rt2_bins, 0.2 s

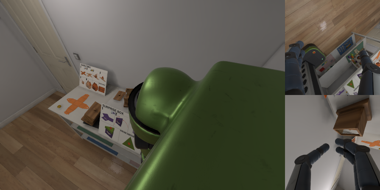R 335 -729 1111, 68 -50 -53, 31 86 -42, 14, tips 0 -16 145, 12 15 146, -12 15 146. L 370 592 1005, 38 -33 -86, 70 -51 50, 126, tips 0 75 145, 12 -74 147, -12 -74 147. Base. Head -67 46. Camera 64 -73 1796, 28 -64 -72, -92 -40 0

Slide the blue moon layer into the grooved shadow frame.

0 111 128 92 170 150 141 228 128 128 128 128 128 128 128 128 128 128 128 128 128 128 128 0 128 128 128 128 128 128 128 128 128 128 128 128 128 128
